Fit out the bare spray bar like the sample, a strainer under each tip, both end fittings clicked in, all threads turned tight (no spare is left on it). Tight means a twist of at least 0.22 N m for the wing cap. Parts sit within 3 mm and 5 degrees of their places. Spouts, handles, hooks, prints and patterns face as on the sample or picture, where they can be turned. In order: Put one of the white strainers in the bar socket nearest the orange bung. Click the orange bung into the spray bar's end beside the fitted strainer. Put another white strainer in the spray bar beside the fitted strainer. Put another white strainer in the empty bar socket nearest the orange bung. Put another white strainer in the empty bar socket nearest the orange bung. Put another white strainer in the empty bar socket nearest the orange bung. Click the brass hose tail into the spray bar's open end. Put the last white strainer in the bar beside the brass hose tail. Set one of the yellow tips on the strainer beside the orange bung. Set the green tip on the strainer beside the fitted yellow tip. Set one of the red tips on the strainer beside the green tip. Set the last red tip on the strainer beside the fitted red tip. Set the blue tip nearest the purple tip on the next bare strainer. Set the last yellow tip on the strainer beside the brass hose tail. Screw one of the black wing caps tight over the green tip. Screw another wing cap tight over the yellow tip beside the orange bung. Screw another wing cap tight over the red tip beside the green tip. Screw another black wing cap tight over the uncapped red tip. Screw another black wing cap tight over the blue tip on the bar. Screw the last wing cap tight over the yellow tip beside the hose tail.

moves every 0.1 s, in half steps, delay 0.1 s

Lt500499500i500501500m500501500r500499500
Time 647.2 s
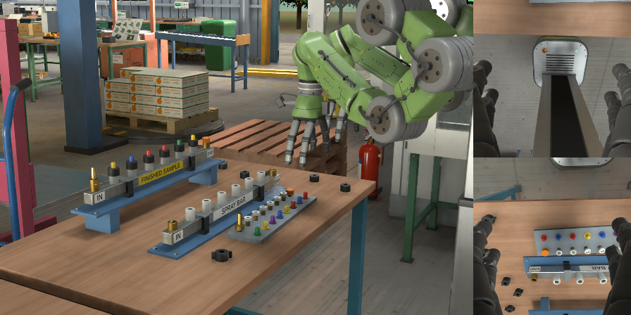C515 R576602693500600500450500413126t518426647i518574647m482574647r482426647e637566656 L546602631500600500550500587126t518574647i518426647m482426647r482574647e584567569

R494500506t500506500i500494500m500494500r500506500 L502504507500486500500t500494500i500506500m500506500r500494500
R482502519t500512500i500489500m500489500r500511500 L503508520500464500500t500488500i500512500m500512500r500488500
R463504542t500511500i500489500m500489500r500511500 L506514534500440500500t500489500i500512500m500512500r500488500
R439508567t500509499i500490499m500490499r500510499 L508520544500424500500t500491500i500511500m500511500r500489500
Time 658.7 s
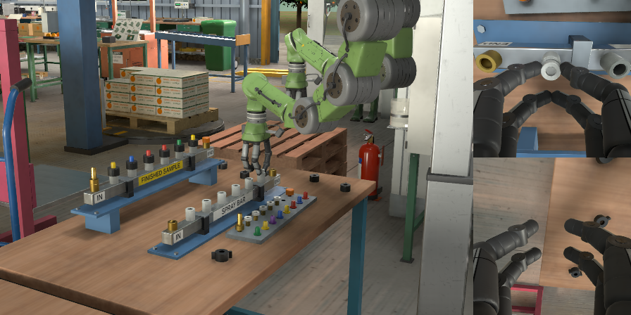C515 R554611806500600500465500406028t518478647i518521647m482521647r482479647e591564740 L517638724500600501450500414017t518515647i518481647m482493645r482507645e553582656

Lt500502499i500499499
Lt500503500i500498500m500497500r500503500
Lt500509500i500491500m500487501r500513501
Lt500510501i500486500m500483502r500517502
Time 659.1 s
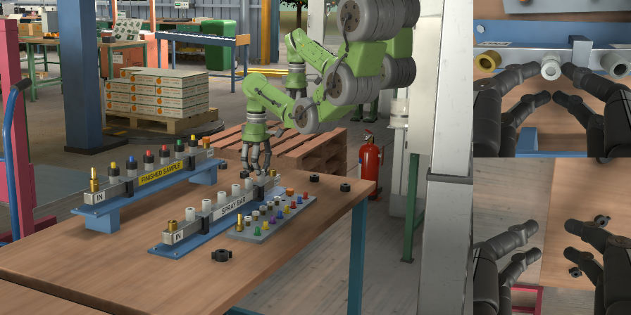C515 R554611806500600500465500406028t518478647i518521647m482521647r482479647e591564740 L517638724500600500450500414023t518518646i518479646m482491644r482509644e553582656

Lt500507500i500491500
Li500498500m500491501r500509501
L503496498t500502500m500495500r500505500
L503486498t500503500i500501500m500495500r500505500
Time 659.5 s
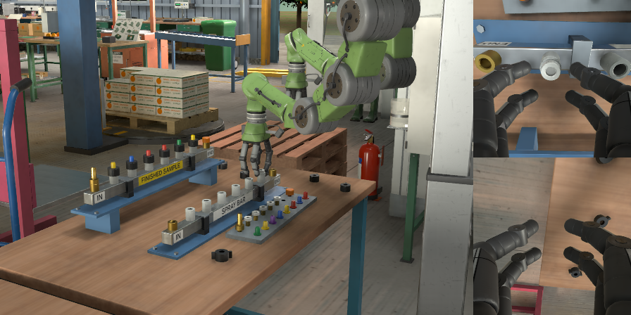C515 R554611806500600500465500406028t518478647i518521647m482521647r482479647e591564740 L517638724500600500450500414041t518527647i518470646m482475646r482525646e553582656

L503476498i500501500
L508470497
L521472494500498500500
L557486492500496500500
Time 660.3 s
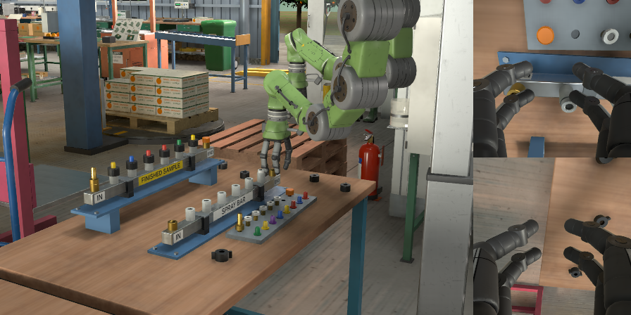C515 R554610806500600500465500406028t518478647i518521647m482521647r482479647e591564740 L534638723499600501453500412042t518529647i518471646m482471646r482529646e561586652

L525544496
L510522497
hold
hold
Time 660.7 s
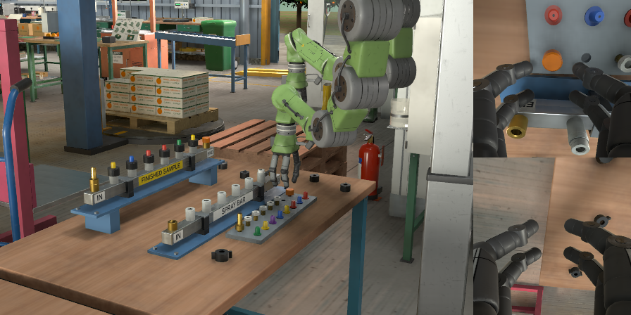C515 R554611806500600500465500406028t518478647i518521647m482521647r482479647e591564740 L539647722500600501454500411042t518529647i518471646m482471646r482529646e564590649

L500498497500500500500
L500498497
L500500497t500497500i500503500m500502500r500498500
L500514497t500495500i500505500m500504500r500496500
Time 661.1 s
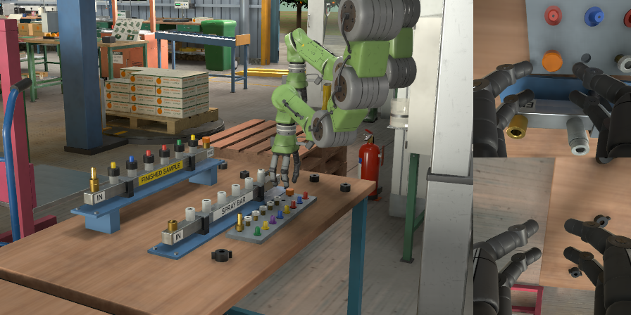C515 R554611806500600500465500406028t518478647i518521647m482521647r482479647e591564740 L539647722500600500454500411041t518529647i518471646m482471646r482529646e564589649

L499530498t500495500m500504500r500496500
L499532498t500495500i500505500m500504500r500496500
L502526499t500495500i500505500m500504500r500496500
L503514498t500495500i500505500m500504500r500496500
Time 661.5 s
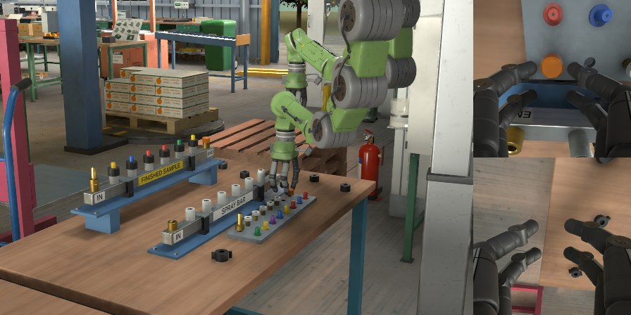C515 R554611806500600500465500406028t518478647i518521647m482521647r482479647e591564740 L539652722500600500454500411030t518523647i518477646m482475646r482525646e564590649

Lt500495500i500505500m500504500r500496500
Lt500495500i500505500m500504500r500496500
Lt500501500i500499500m500504500r500496500
Li500500499m500506500r500494500
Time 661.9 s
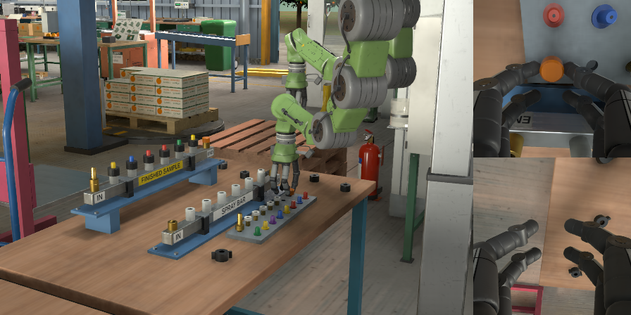C515 R554611806500600500465500406028t518478647i518521647m482521647r482479647e591564740 L539653722500600500454500411023t518519647i518480647m482480646r482520646e564590649

Lt500498499i500502499m500504500r500496500
Lt500492498i500509498m500505498r500495498
Lt500488497i500515496m500509496r500491496
Lt500487495i500519493m500512494r500488494
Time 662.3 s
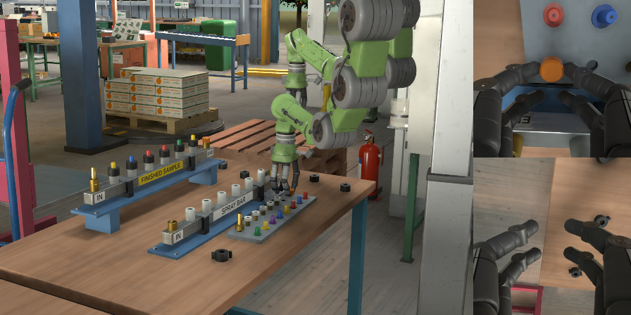C515 R554611806500600500465500406028t518478647i518521647m482521647r482479647e591564740 L539653722500600500454500411022t518518647i518480647m482486645r482514645e564590649

Lm500509496r500491496
Lt500487495i500520493m500506498r500494498
hold
Li500519493
hold
L500494497
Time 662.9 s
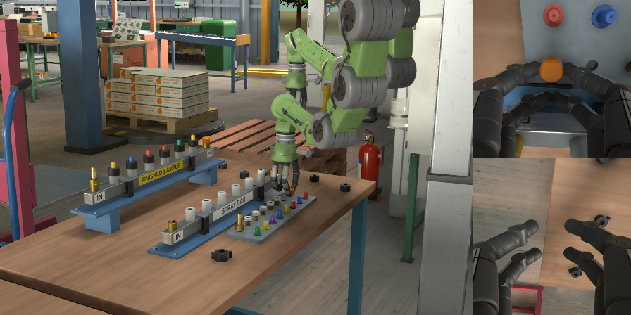C515 R554611806500600500465500406028t518478647i518521647m482521647r482479647e591564740 L539653722500600500454500411020t518517646i518481647m482494642r482506642e564590649

L500486497
L500474500
L496460505
L486434521
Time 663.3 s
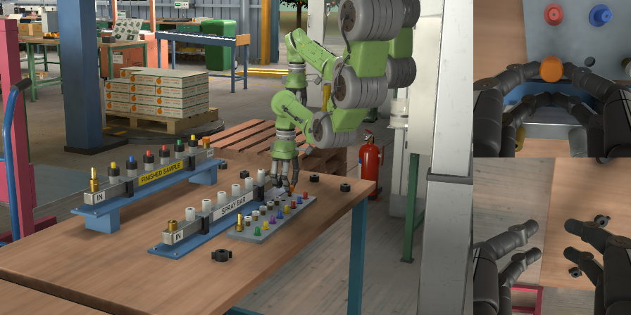C515 R554611806500600500465500406028t518478647i518521647m482521647r482479647e591564740 L539648723500600501454500411020t518517646i518481647m482494642r482506642e564590649

L473414540500502500500
L458422564500504500500
L450448577499506498500
L458474567
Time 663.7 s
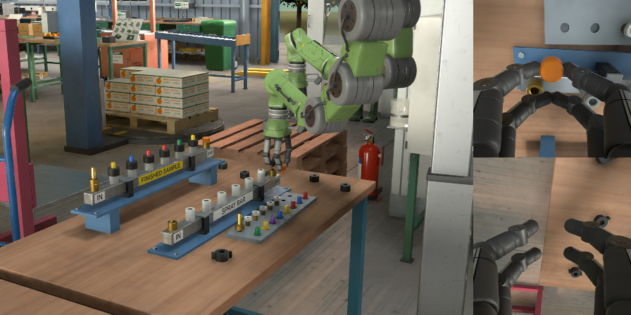C515 R554610806500600500465500406028t518478647i518521647m482521647r482479647e591564740 L532635733500600500452500412020t518517646i518481647m482494642r482506642e560583658

L472492543500502500500
L488500517501502502500
hold
hold
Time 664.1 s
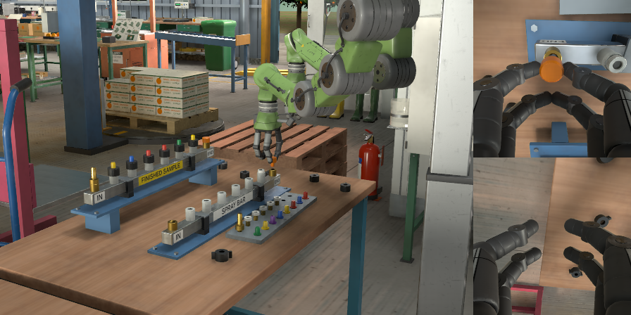C515 R554611807500600500465500406028t518478647i518521647m482521647r482479647e591565740 L526633742500600500450500413020t518517646i518481647m482494642r482506642e555574669

hold
L500502497
L500508497
L500510497
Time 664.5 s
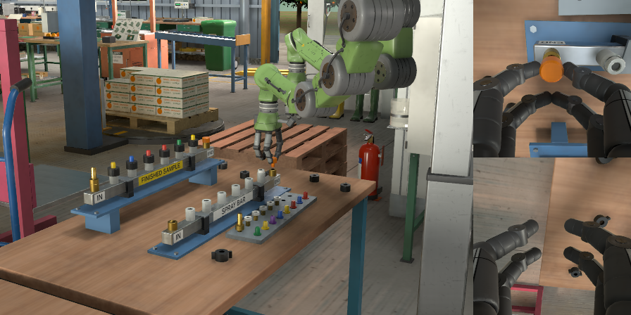C515 R554611806500600500465500406028t518478647i518521647m482521647r482479647e591564740 L526634741500600500450500413020t518517646i518481647m482494642r482506642e555574669

L502510496
L502510496
L502510496
L500510497
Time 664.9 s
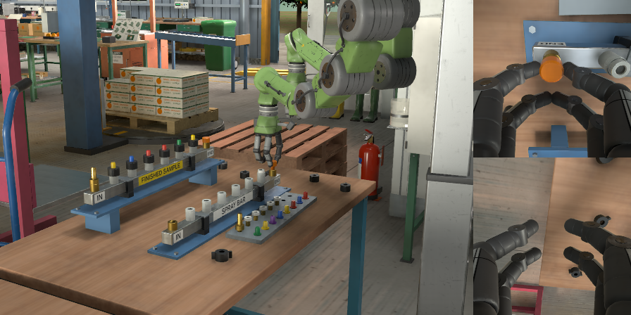C515 R554611806500600500465500406028t518478647i518521647m482521647r482479647e591564740 L526636741500600500450500413020t518517646i518481647m482494642r482506642e555575669

L503512498
L502510496
hold
hold
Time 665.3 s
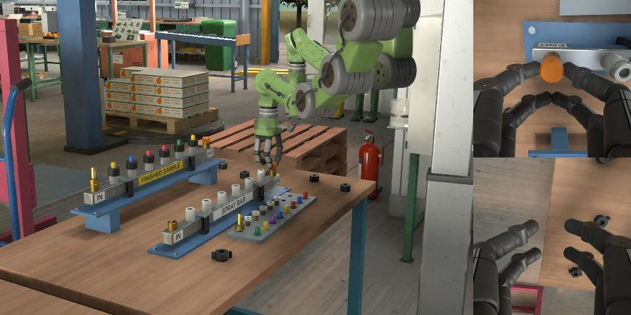C515 R554611806500600500465500406028t518478647i518521647m482521647r482479647e591564740 L527638741500600500450500413020t518517646i518481647m482494642r482506642e555575669

hold
L502508496t500478491i500532484m500516492r500484492
L501514494t500467482i500547469m500530479r500470479
L501518494t500462476i500551462m500535472r500465472
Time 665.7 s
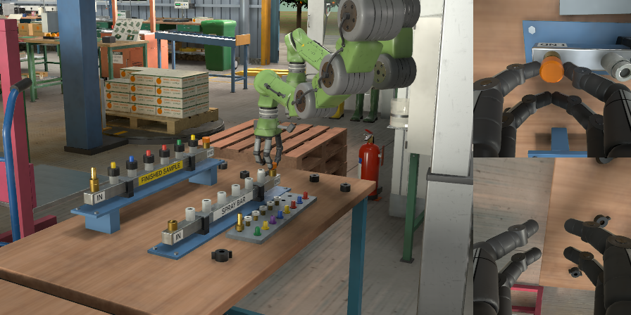C515 R554610806500600500465500406028t518478647i518521647m482521647r482479647e591564740 L526638741500600500450500413019t518517646i518482646m482495642r482505642e555575669

L502522493
L502526493
L502528493i500550464
L501526494
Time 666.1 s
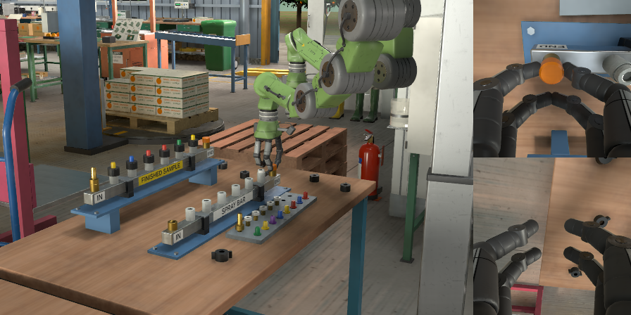C515 R554610806500600500465500406028t518478647i518521647m482521647r482479647e591564740 L527640741500600500450501413018t519516646i518482645m482495641r482505641e555575669

L502528493
hold
L502528493
hold
hold
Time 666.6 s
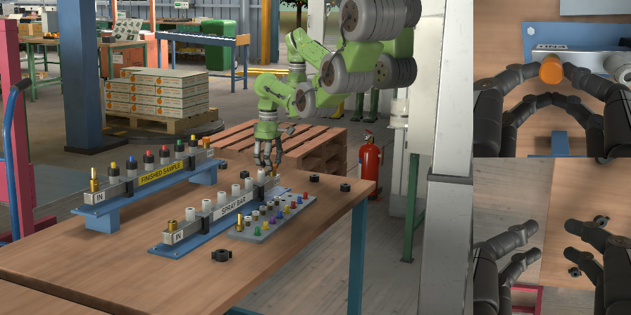C515 R554610806500600500465500406028t518478647i518521647m482521647r482479647e591565741 L527640741501600500450501413018t519516645i518482645m482495641r482505641e554574670

L501516494t500480491i500530487m500519489r500481489
L502506496t500499500i500501500m500501500r500499500
L500500497t500501500i500500501m500499500r500501500
L502496496t500501500i500499500m500499500r500501500
L502494496t500501499i500499499m500499499r500501499
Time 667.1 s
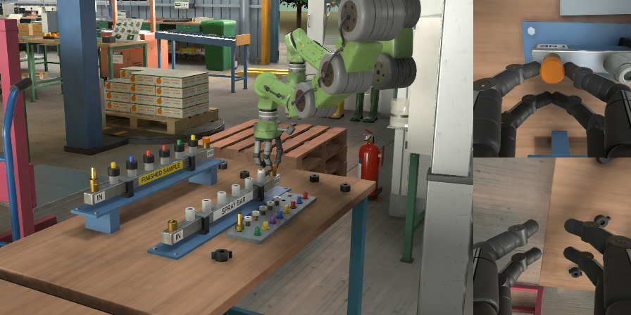C515 R554611806500600500465500406028t518478647i518521647m482521647r482479647e591565741 L527640741501600500450500413022t519518646i518480646m482494642r482506642e554575669

L502492496t500501500i500498500m500499500r500501500
L501478494t500508500i500492500m500487502r500513502
L502464486t500508501i500492501m500484504r500516504
L504466445500498500500t500505501i500495501m500485504r500515504
